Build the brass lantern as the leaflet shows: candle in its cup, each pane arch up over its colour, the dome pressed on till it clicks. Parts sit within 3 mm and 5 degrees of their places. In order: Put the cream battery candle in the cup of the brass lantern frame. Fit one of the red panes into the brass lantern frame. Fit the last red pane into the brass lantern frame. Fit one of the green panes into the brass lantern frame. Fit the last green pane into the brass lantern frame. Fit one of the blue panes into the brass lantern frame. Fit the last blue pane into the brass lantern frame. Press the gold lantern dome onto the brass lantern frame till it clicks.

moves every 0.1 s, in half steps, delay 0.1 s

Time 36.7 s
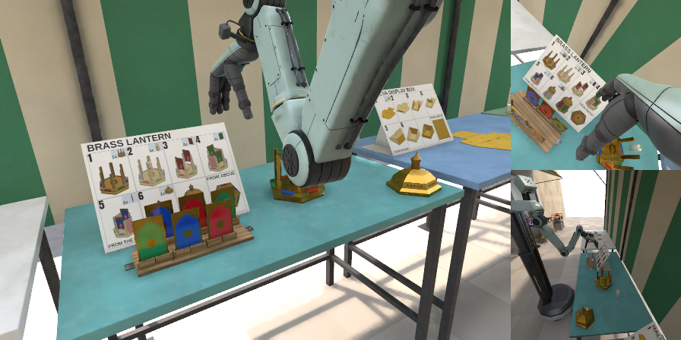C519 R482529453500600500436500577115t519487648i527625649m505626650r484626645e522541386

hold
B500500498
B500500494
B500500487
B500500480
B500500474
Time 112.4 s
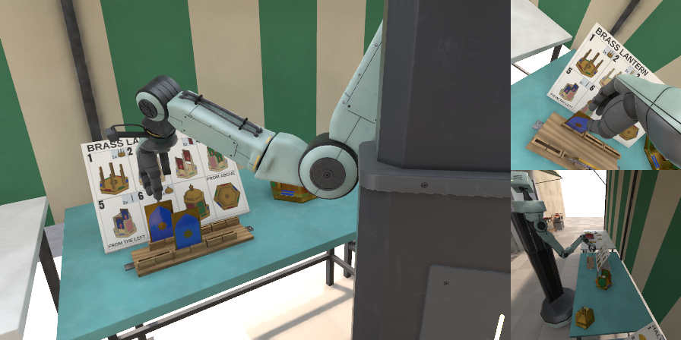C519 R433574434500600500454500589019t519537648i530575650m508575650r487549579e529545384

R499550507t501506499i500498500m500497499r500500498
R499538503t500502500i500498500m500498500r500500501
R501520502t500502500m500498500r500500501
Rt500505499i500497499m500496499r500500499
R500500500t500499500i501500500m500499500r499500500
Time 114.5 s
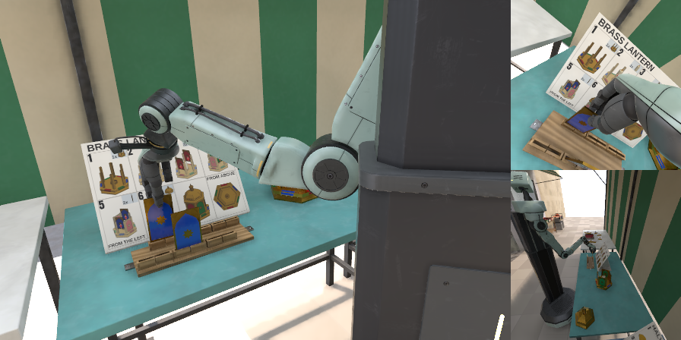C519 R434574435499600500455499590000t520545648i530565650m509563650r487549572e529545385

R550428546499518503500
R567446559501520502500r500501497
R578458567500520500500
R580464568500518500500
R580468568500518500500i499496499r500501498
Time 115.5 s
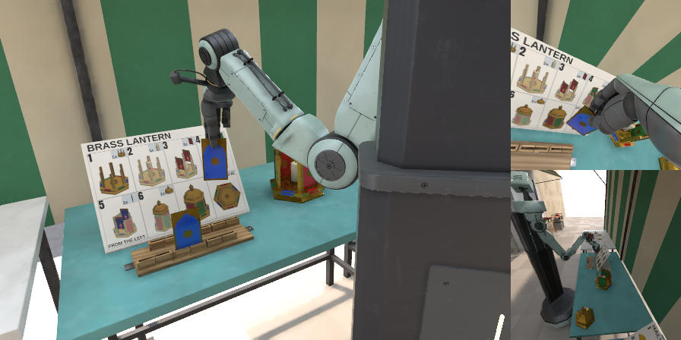C519 R472549469494600501490499600000t520546648i530565650m509563650r486551567e537545398

R580474568503520501500
R580476568503520501500
R581478570503520501500
R581478570503520501500
R581480570501520502500
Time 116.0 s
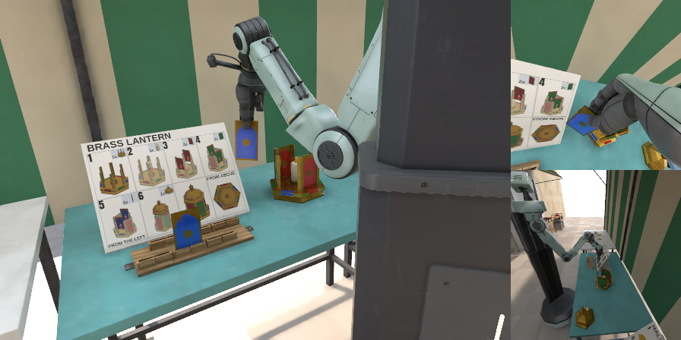C519 R495542488492600504509497600000t520546648i530565650m509563650r486551567e542544407

R581480570501520502500
R580482568503520501500
R579482569503520501500
R581484570503520501500
R581484570503520501500
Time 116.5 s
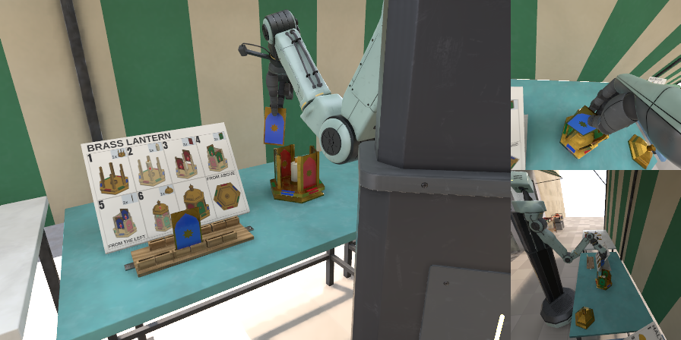C519 R517537508491599506528497596000t520546648i530565650m509563650r486551567e547540419

R581488570503518501500
R579492569504516500500
R567510557504516500500
R550528541503514501500
R525540521503508501500
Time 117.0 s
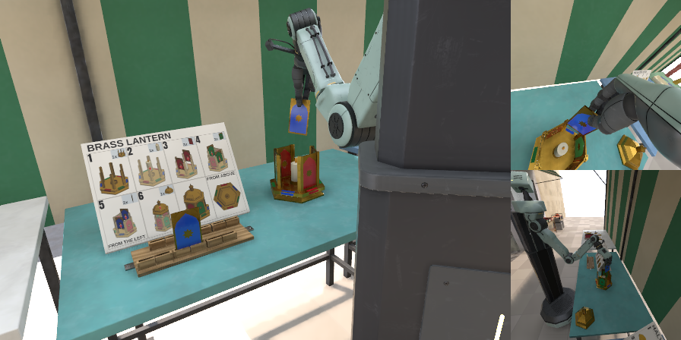C519 R538537525491599509543496590000t520546648i530565650m509563650r486551567e554536427

R506542506
R497528499
R496508497
hold
hold
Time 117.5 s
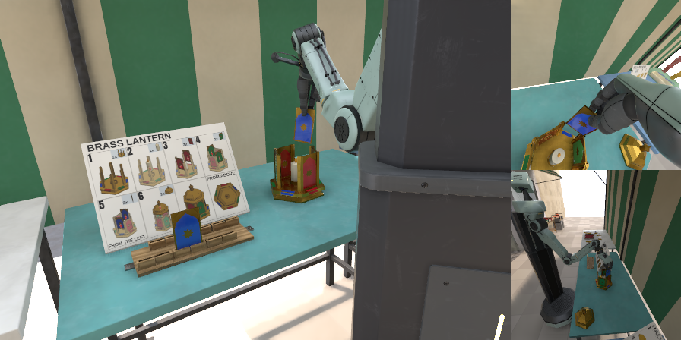C519 R540544527491599510545495589000t520546648i530565650m509563650r486551567e555538425

hold
R499500503500496500500
R498502505503488501500t499511497
R498504508504484503500
R498504505503490501500
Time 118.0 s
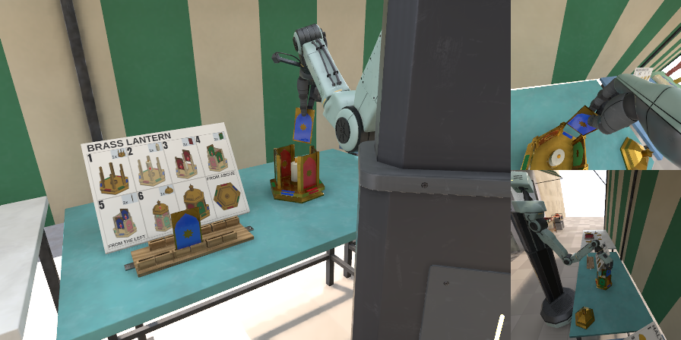C519 R539544528490599510539494592000t520546649i530565650m509563650r486551567e556539424

R501504502500496500500
R500508500
R500510500
R504508498
R507506496
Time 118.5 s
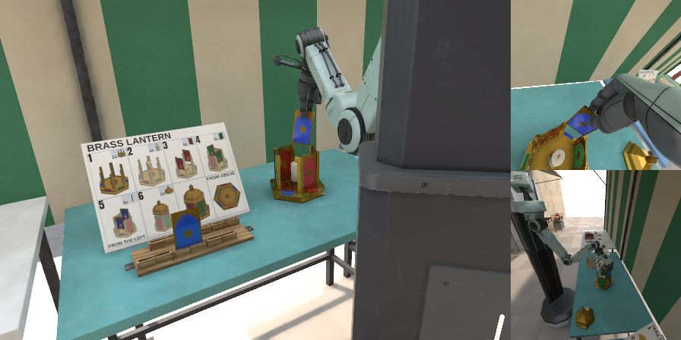C519 R540546528490599510537494593000t520546649i530565650m509563650r486551567e557539423

R505506497
R500508500502500499500
R496508500500500496500
R492508502497500495500
R490506503497500495500
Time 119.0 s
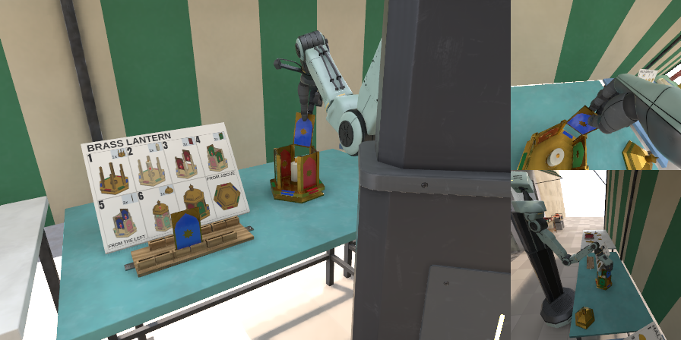C519 R540548528492599510537494593000t520546649i530565650m509563650r486551567e556540423

R495504503
hold
hold
hold
hold
R492514502498502492500
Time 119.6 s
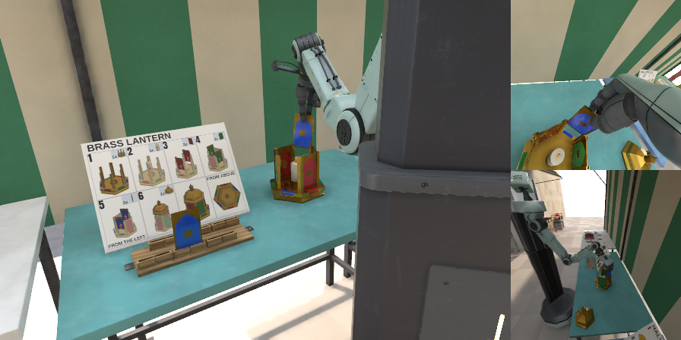C519 R539549529493599509537494593000t520546649i530565650m509563650r486551567e556539423

R484532504495502487500
R486548503494500489500
R492558502497500495500
R496570502
R500572500
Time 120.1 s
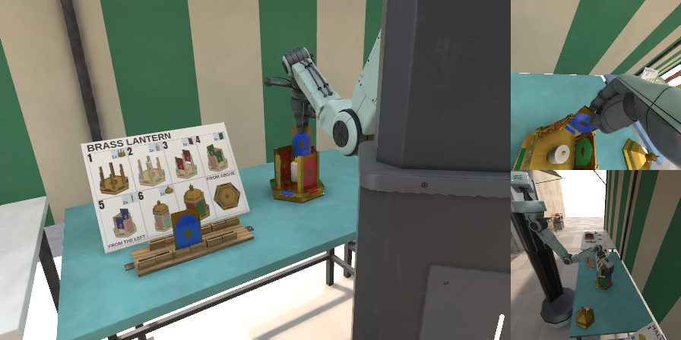C519 R536563529501600505537495593000t520546649i530565650m509563650r486551567e554540421

R500562500
R500550500
R499536498
R499526498t500508497i500497498m499495497
R499514498t500503499i500499499m500498499
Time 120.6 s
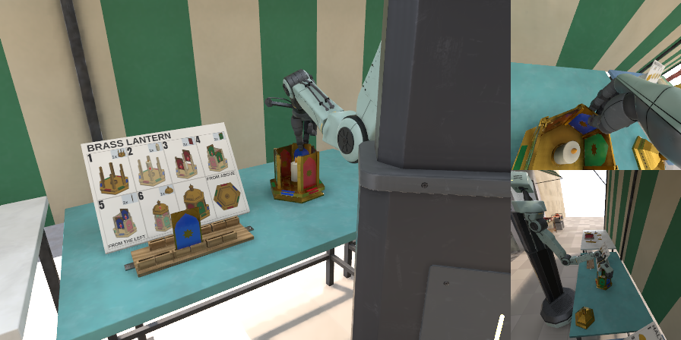C519 R537576529501600506537494593000t520546649i530566650m509564650r486551567e555542417

Rt500499500i499500500m500501500
Ri499500500
Rt500499500i500501500m500501500
Rt500499500
Rt500496500i500503500m500503500
Rt500493500i500507500m500509499r500499504
Rt500495500i500506500m499509499r500498506
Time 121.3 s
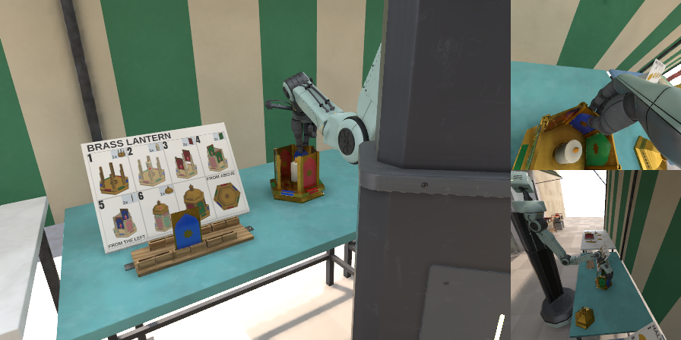C519 R536577529501600506537494593009t520541649i530570650m509569650r487551568e555543417

Ri500503500m499505500r500499506
Rr500499507
Rr500499506
Rr500499505
Rr500499503
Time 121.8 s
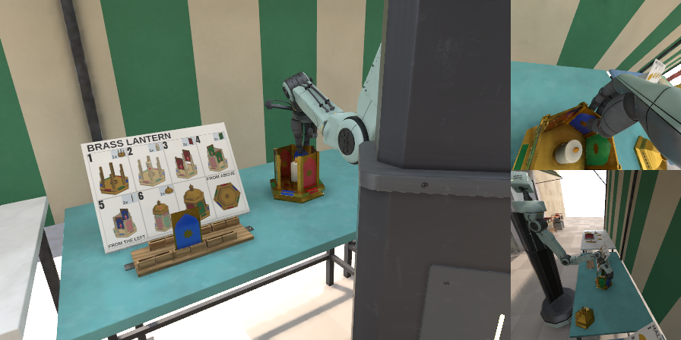C519 R536576529501600506537494593016t520539649i530573650m508574650r487549578e555543417

hold
R500496500
R500472500
R499446498500498500500
R486434483501490502500
R473436462500482504500
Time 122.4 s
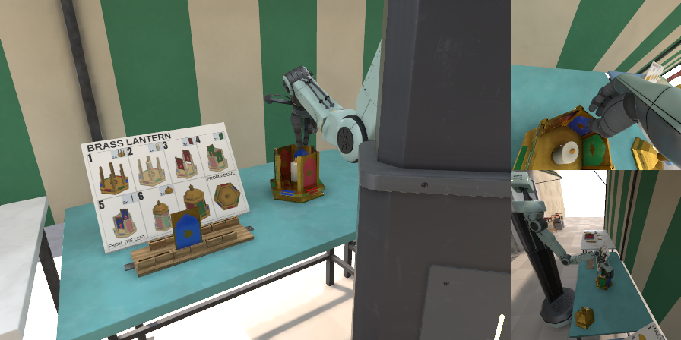C519 R536568529500600506536494593016t520539649i530573650m508574650r487548579e555542418

R456464440498480505500
R441496425498482505500
R435514419498482505500
R434520417499482507500i500501500
R434520417499482507500
